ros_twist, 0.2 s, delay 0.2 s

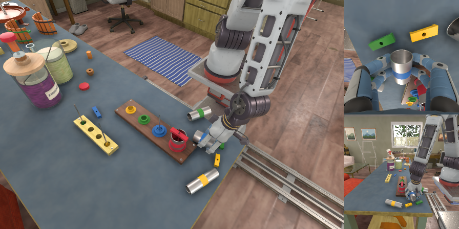R 636 160 31, 3 -26 -97, 99 13 0, 39, tips 19 -27 146, 18 28 146, -18 27 146, -18 -27 146. Camera 1034 262 623, -52 -37 -77, -64 77 6

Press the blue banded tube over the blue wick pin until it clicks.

twist: {linear: {x: -0.001, y: 0.000, z: 0.088}, angular: {x: 0.02, y: 0.02, z: 0.00}}
gripper: {position: 0.024}
thumb: {thumb_x: 0.000, thumb_y: 0.000, thumb_z: 0.000}
index: {index_x: 0.000, index_y: 0.000, index_z: 0.000}
middle: {middle_x: 0.000, middle_y: 0.000, middle_z: 0.000}
ring: {ring_x: 0.000, ring_y: 0.000, ring_z: 0.000}
